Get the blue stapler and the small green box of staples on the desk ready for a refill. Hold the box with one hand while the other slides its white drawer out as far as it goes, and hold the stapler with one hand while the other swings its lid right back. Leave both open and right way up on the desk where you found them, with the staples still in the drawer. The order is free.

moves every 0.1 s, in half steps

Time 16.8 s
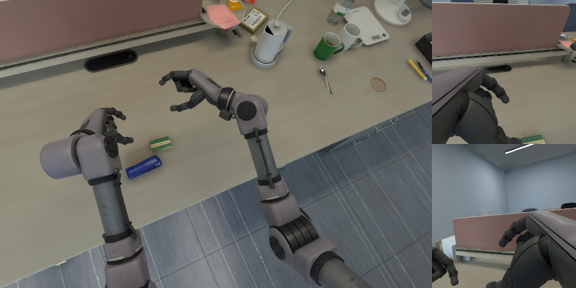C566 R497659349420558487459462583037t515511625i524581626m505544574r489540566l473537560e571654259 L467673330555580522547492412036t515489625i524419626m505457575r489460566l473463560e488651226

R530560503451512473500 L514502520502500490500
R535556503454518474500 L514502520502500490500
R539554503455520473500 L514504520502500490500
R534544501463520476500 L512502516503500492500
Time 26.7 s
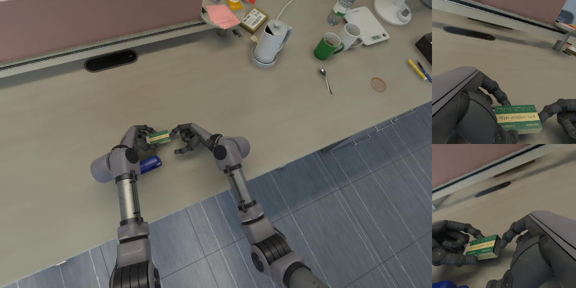C566 R503721342422558476479512597033t515514625i523579625m505544574r489540566l473537559e571691252 L483722344573564526542488410019t514477624i522432625m505455563r488457555l472460550e485673235

R495510538508502471500 L500510500495500513500
R477516538511504468500 L501512502495500516500
R470520526509504473500 L499508503495500516500
R465516506505502482500 L502510499495500513500
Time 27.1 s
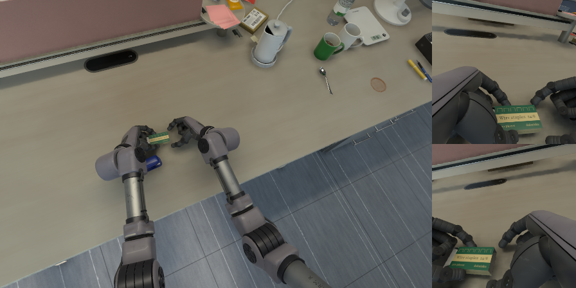C566 R499725349435573481482510598033t515514625i523579625m505544574r489540566l473537559e563684257 L483725344565572523543490410019t515478624i522432625m505455563r488457555l472460550e488672236

R466510495 L502508499497500508500
R471504492
R481502494 L500500500499500503500
hold
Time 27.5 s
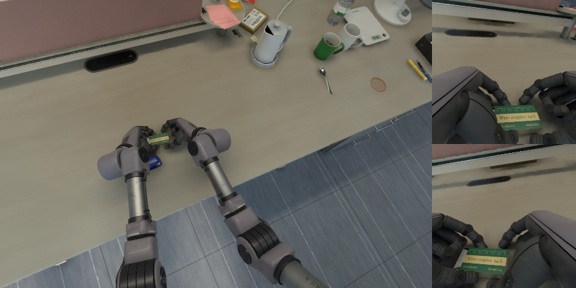C566 R494726348436575481483510598033t515514625i523579625m505544574r489540566l473537559e559681257 L483726344563575522543490410019t515478624i522432625m505455563r488457555l472460550e489672236

hold
hold
Lt504480495
Ri500498500 Lt504485497i499514496
Rt500504500i500495500 Lt501495499i499505499
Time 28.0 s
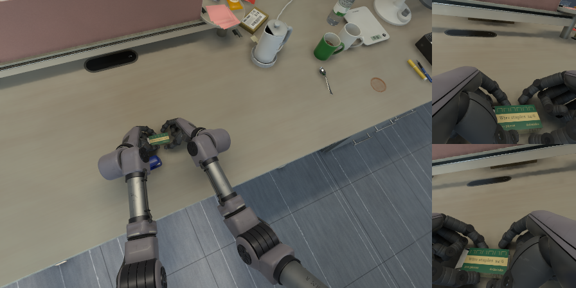C566 R494726348436575481483510598032t515514625i523578626m505544574r489540566l473537559e559681257 L483726344563575522543490410019t515478624i522432625m505455563r488457555l472460550e489672236

Lt499500500i500499500
Rt500504500i500495500 Lt499501500
Rt500504500i500495500
Rt500504500i500495500 Lt500501500i500500499
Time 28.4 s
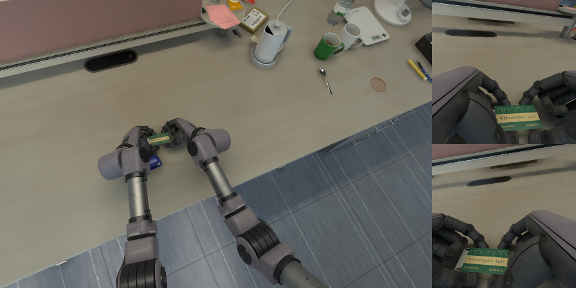C566 R494726348436575481483510598024t515519625i523572626m505544574r489540566l473537559e559681257 L483726344563575522543490410022t514480624i523430625m505455563r488457555l472460550e489672236

Rt500505500i500495500 Lt500503500i500498500
Rt500505500i500495500 Lt501505500i501495500m500501503r500501503l500501503
Rt500505499i500496499 Lt501504500m500501507r500501505l501502505
Rt501512497i499489497m500500497r500500498l500501498 Lt501501500m500501509r500501505l501502506
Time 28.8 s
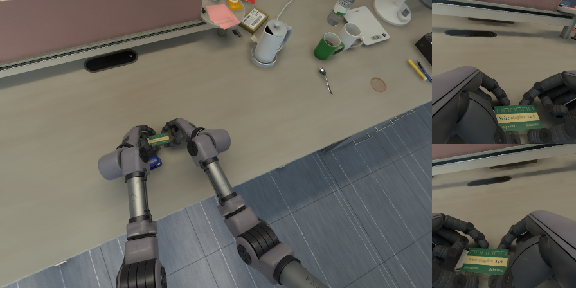C566 R494726348436575481483510598021t515521625i522570626m505544574r489540566l473537559e559681257 L483726344563575522543490410028t515484624i523425625m505457567r488458559l473461554e489672236

Rt501519495i498482494r500500497l500500497 Lr500501506l500501505
Rt502519495i499481494m500500497 Lm500500505r500501505l500501504
Rt502520495i498480493m500500497r500500497l500500498 L497500499r500501504
Ri498480494m500500497r500500497l500500498 L485500496r500501503
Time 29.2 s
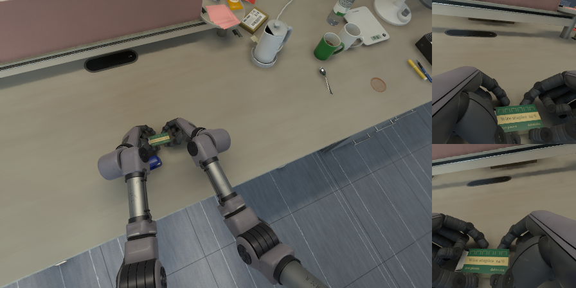C566 R494726348436575481483510598018t514523624i522569625m505544570r489540562l473538556e559681257 L483726344563575522543490410028t515483624i523424625m505457574r489460565l473463559e489672236

Rt503519496m500500497l500500498 L471502492500502500500
Rt504519495m500500497r500500497l500500498 L466500490
L471500492
Rt504520495m500500497r500501497l500501498 L487500495
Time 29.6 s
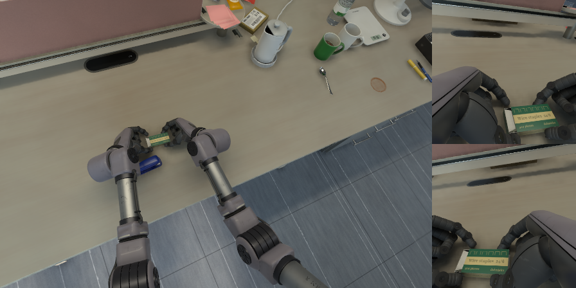C566 R494726348436575481483510598018t514523624i522568625m505544567r489540559l473538554e559681257 L477726343563575522543490410028t515483624i523424625m505457574r489460566l473463559e485672235

hold
Rm500500497l500501498 L500500500
Rm500501498r500501499
Lt500498500i500501500
Rm500501499r500501499l500501499 Lt500495500i500504500
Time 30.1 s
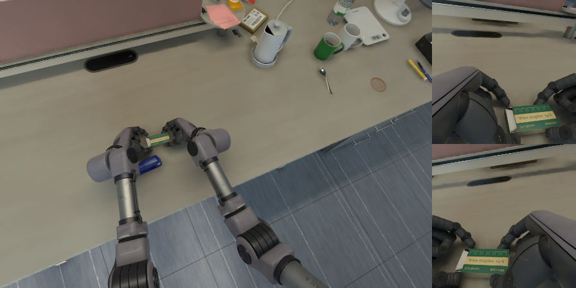C566 R494726348436575481483510598019t514523624i522568625m505545563r488542556l473539552e559681257 L477726342563575522543490410027t515483624i523425625m505457574r489460566l473463559e485672235

Lt500495500
Lt500501500i500504500
Lt500501500i500504500
Li500504500
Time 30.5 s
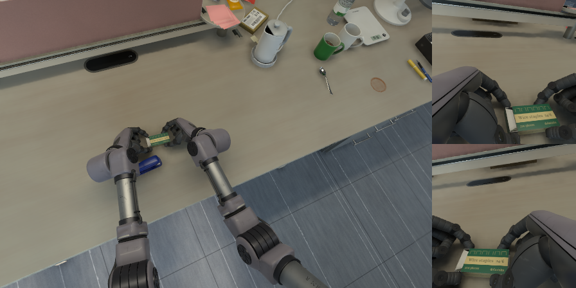C566 R494726348436575481483510598019t514523624i522568625m505545563r488542556l472540551e559681257 L477726342563575522543490410023t515482624i523430625m505457574r489460566l473463559e485672235

Li500504500
Li500504500
Li500504500
Lt500496500i500501500
Lt501491499i500505499m500500499r500500498l500500499
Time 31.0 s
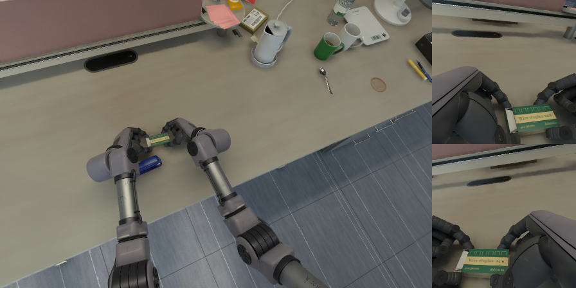C566 R494726348436575481483510598019t514523624i522568625m505545563r488542556l472540551e559681257 L477726343563575522543490410022t515482625i522434626m505457574r489460566l473463559e485672235

Rt505519495r500501500l500501500 Lt501486498i499510497m500500497r500500497l500500497
Lt501486497i499511496
L496500497t501486497i499513496m500500497r500500497
L492500497m500500497r500500497l500500498
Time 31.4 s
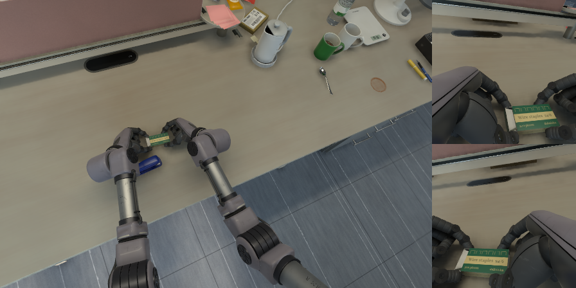C566 R494726348436575481483510598019t515523624i522568625m505545563r488543556l472541551e559681257 L477726342563575522543490410019t514479624i522433625m505457571r489460563l473463556e485672235

L484500495i499514496m500500497l500500498
L476500492m500500497r500500497l500500498
L465500488m500500497l500499498
L460500486m500500497r500499497l500499498
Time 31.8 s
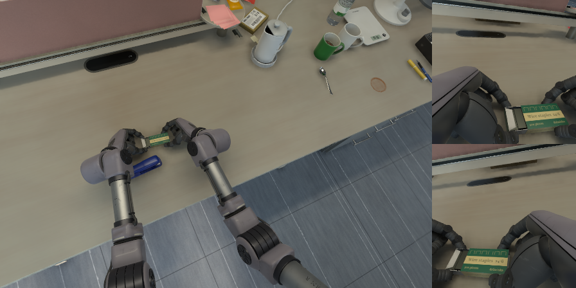C566 R494726348436575481483510598019t516522624i522568625m505545563r488543556l472541551e559681257 L472726341563575522543490410019t514479624i522433625m505457567r489460559l473462554e482673234

L459500485
L463500485m500499497r500499498l500499498
L470500488
L479500493
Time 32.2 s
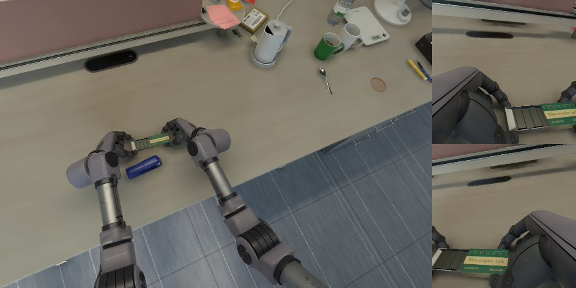C566 R494726348436575481483510598019t515522624i522568625m505545563r488543556l472541551e559681257 L464726338563575522543490410019t514479624i522433625m505456563r488459557l473461551e478674232

L489500496m500499499r500499499l500499499
hold
hold
Rt502515497i499485496 Lt501490498i499510497r500499500
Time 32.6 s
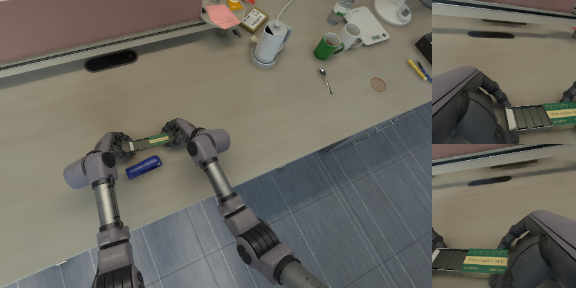C566 R494726347436575481483510598020t516522624i522568625m505545563r488543556l472541551e559681257 L463726337563575522543490410020t515479624i522433625m505455562r488458556l472460550e477674232

Rt501505499i500495499 Lt501497499i500504499r500500501
Rt500499500i500501500 Lt500501500i500499500r500501500
Lr500501500
Lt499500500i500499500
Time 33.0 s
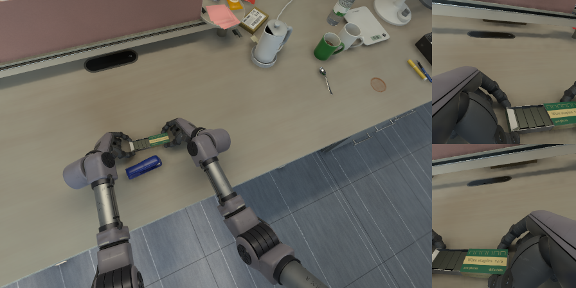C566 R494726348436575481483510598023t516520624i523570626m505545563r488543556l472541551e559681257 L463726337563575522543490410023t515481624i522431626m505455562r488458556l472460550e477674232

Rt500499500i500500499 Lt500501500i500499500
Rt500497500i500502500 Lt500503500i500497500
Rt500494500i501507500m500499503r500499503l500499502 Lt500506500i501492500m500501503r500501503l500501503
Rt500493500i501509500m500498507r500499505l501498505 Lt500506500i501491500m500501506r500501505l500501504
Rt500496500i501506500m500498507r500499505l501497506 Lt500503500m500500507r500501505l500501505
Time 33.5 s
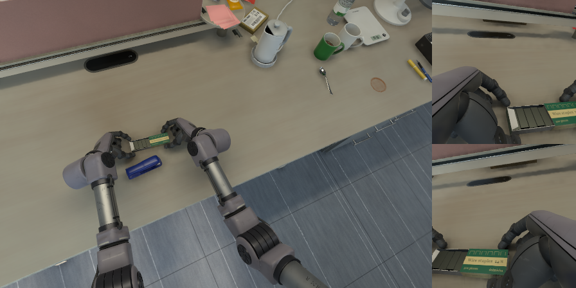C566 R494726348436575481483510598031t515515624i523577626m505544566r488542559l472539553e559681257 L463726337563575522543490410031t515486624i523424626m505456565r488459559l473461553e477674232

Rm500499507r500499505l500498505 Lm500500506r500501506l500501505
Rm500500505r500499504l500499504 Lm500500505r500500505l500501504
R500496500r500498504 L500496500m500501504l500501503
R503482501m500501502 L497482499
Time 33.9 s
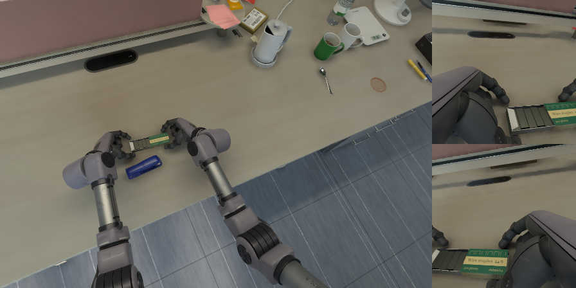C566 R494726348436575481483510598033t515513624i523579626m505543573r489541564l473537559e559681257 L463726337563575522543490410033t515487624i523421626m505456573r489460565l473462558e477674232

R508464503 L492466497l500500501
R513444505r500500501 L484444495m500500501
R514430506500498500500 L481426494
R492432506499494503500 L491420500498496501500
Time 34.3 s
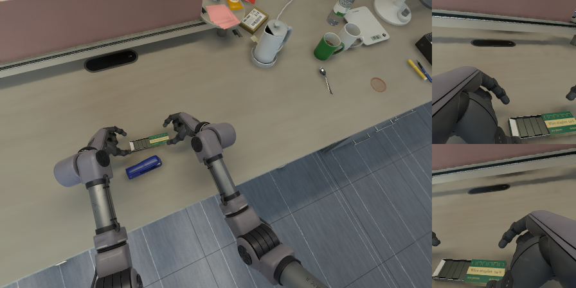C566 R496715349436575481483510598033t515513624i523579626m505544574r489540566l473537559e559682257 L460715336563575522543490410033t515486624i523421626m505457574r489460566l473462559e476676231

R467442505499488503500 L504420507496492502500
R456466502498488501500 L515438513496490502500
R460482500498490501500 L515454513496492502500
R476496496499494503500 L513478507
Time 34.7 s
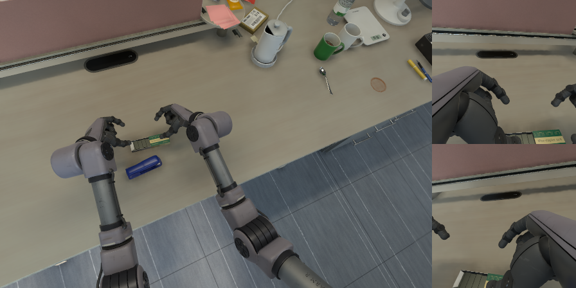C566 R489707349437574475475511596033t515513624i523579626m505544574r489540566l473537559e555675261 L462701338560576524549489413033t515486624i523421626m505456574r489460566l473462559e480674233

L505494502498498501500
hold
R500500500
hold
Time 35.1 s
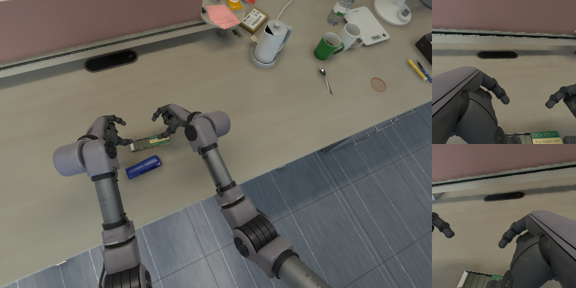C566 R488707349436573475474510596033t515513624i523579626m505544574r489540566l473537559e555675261 L462700339559577524550488414033t515486624i523421626m505456574r489460566l473462559e481674233

B494493506
B483483515
B472471524
L510506493499500498500 B466464530
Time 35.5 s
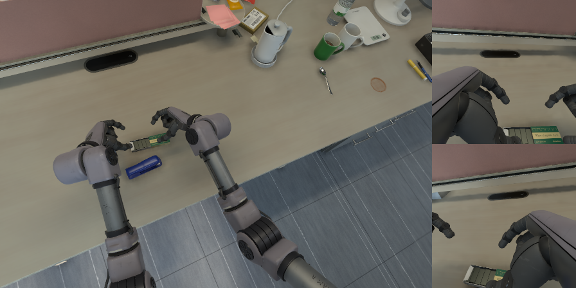C566 R488706343437573472470510595033t515513624i523579626m505544574r489540566l473537559e560675258 L464700332558577526553489416033t515486624i523421626m505456574r489460566l473462559e487674227

B464462532
B467465529
B474472523
B485485513
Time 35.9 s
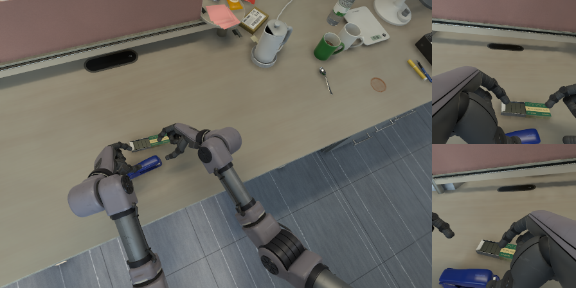C566 R495707330440573467462511592033t515513624i523579626m505544574r489540566l473537559e572675252 L471701317557576531560488421033t515486624i523421626m505456574r489460566l473462559e502674215

L496498504
hold
hold
hold
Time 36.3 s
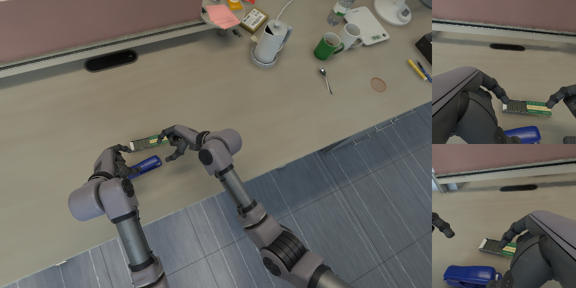C566 R494706329440573467462510592033t515513624i523579626m505544574r489540566l473537559e573675252 L470700316556577532560488421033t515486624i523421626m505456574r489460566l473462559e503674214

hold
hold
hold
hold
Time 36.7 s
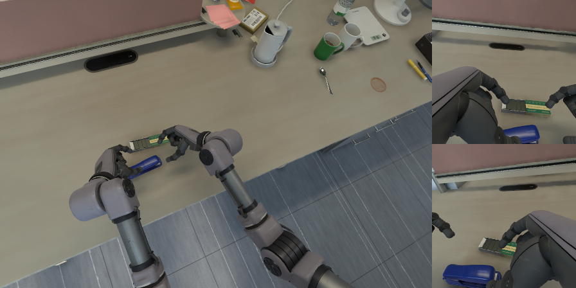C566 R495707329440573467462510592033t515513624i523579626m505544574r489540566l473537559e573675252 L471700316556576531560488421033t515486624i523421626m505456574r489460566l473462559e503674214

hold
R496518497504500494500t500502500i500498500 L513516507498500505500t500498500i500502500
R489536496507498487500t500504500i500497500 L523530515494500510500t500495500i499504500
R486550494510498484500t500509499i499492499m500500498r500500498l500501498 L535544521491500513500m500500499
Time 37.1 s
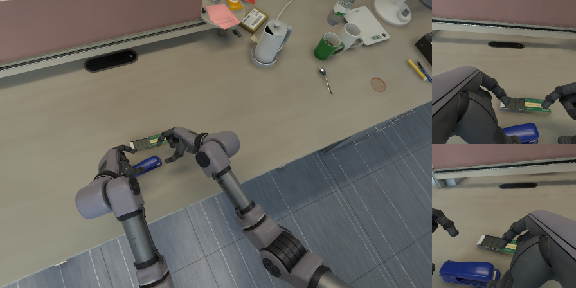C566 R494710329444576468462510592031t515515624i523577626m505544574r489540566l473537559e572674251 L474704317554579530561488421030t515485624i523423626m505456574r489460566l473462559e505673215

R485556496510500484500t500501500i500499500m500499500r500501500l500501500 L536548522492498515500t500499500i500501500m500499500
R480560492508500485500i500502500m500500501r500500501l500500501 L535556521495498512500i500501500m500500501
R476556487506498490500m500500501r500500501 L530558516497498508500t500495499i499506499m500500499
R481540489504500496500 L519542511t500499500i500501500m500501500
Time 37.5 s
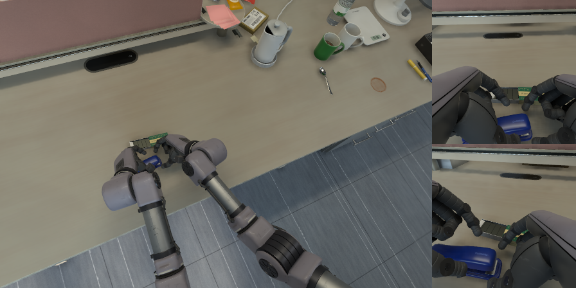C566 R490723327452583472461509592029t515516624i523577625m505543574r489540566l473538560e568670251 L480715322547584527562490422026t515482624i523426625m505456574r489460566l473462559e511672218

R488522495 L512526505499500503500t500497500i500503500
R495510498 L504512503t500501501i500497501
Li500498500
Lt500501500
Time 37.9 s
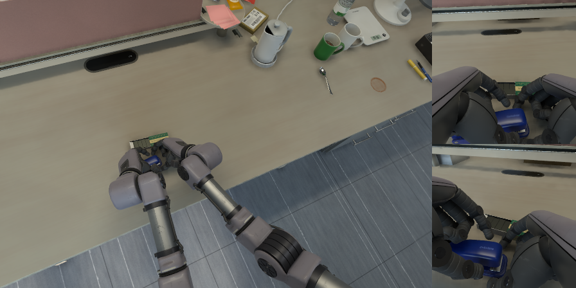C566 R489726327452584473462508592030t515516624i523577625m505543574r489540566l473538560e567668252 L482719323546585526562490422025t515481625i523426626m505457574r489460566l473462559e512671218

hold
Rt500503500i500499500 Lt500497500i500502500
Rt500506500i500495500 Lt500495500i499504500
Lt500495500i499504500
Rt500505500i500496500 Lt500495500i499505500
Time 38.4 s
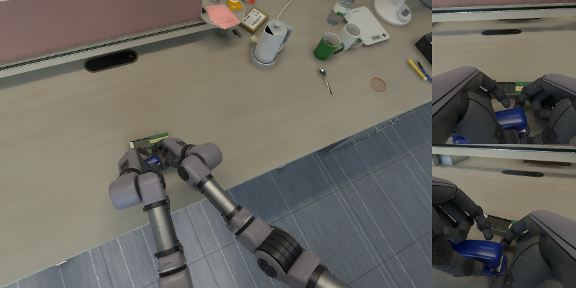C566 R489726327452584473462508592023t515520624i523573625m505543574r489540566l473538560e567669251 L482719322546585526562491422019t515477624i523429625m505457574r489460566l473462559e512671218

Rt500499500i500496500 Lt500496500i499505500
Ri500496500 Lt500496500i499505500
R500500500i500496500 Lt500496500i499505500
Rt500503500i500498500 Lt500501500i499505500
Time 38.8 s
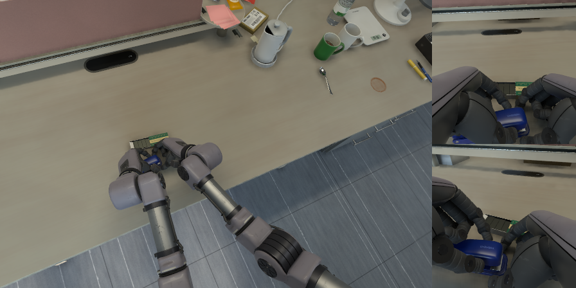C566 R489726327452584473462508592022t515520624i523570626m505543574r489540566l473538560e567669251 L482719322546585526562491422014t515474625i522434626m505457574r489460566l473462559e512671218

Rt500510498i499493498m500500498r500500498l500500498 Lt501496499i500504499
Rt501516497i499488497m500500497r500500497l500500497 Lt501489497i499508497m500500497r500500498l500500498
Rt501513497m500500497r500500497 Lt502483495i499513495r500500497
Rt501514498i499487497m500500497r500500497l500500498 Li499514495m500500497l500500497
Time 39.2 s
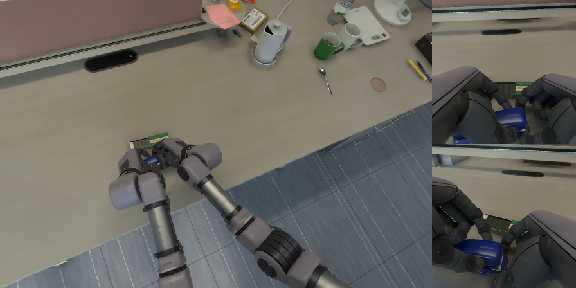C566 R489726327452584473462508592018t515523624i522569625m505544572r489540563l473538557e567669251 L482719322546585526562490422012t515473624i522435625m505457572r489460564l473462558e512671218

Rt501514497m500500497r500500497l500500498 Lt502484496i499515495m500500497r500500497
Ri499486496m500500497r500500497l500500498 L497496499501500497500m500500497r500500497l500500498
Rm500500497r500500497l500500498 L497492499m500500497l500500498
L496486497501500497500m500500497r500499497l500500498
